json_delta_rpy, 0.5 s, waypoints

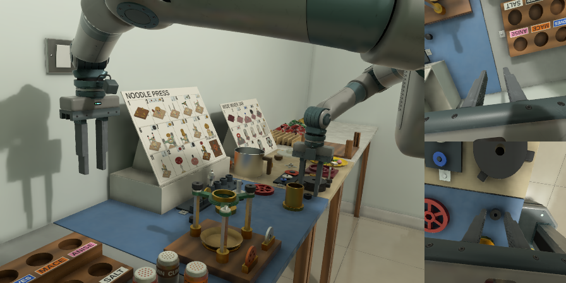R 361 -379 28, 0 0 -100, -100 4 0, 42. L 753 226 194, 0 0 -100, 12 99 0, 38. Base. Camera 151 808 449, 44 -87 -22, -89 -46 5

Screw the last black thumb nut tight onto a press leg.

{"right": {"position": {"x": 0.2, "y": 0.7, "z": -14.3}, "rotation": {"roll": 0.0, "pitch": -0.1, "yaw": 0.0}}, "left": {"position": {"x": 0.0, "y": -0.2, "z": 0.0}}, "base": {"forward": -0.1, "left": 0.1, "turn_left": 0.0}}
